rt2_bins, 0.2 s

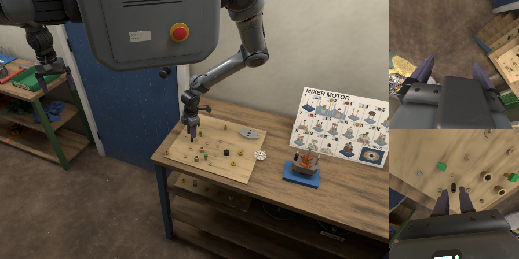R 267 -149 68, 0 0 -100, -97 -24 0, 27. L 318 388 385, 0 0 -100, 0 -100 0, 94. Base. Camera -754 51 995, 74 -16 -66, -22 -98 -1

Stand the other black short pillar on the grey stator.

0 129 127 118 128 128 128 182 128 128 128 128 128 128 0 128 128 128
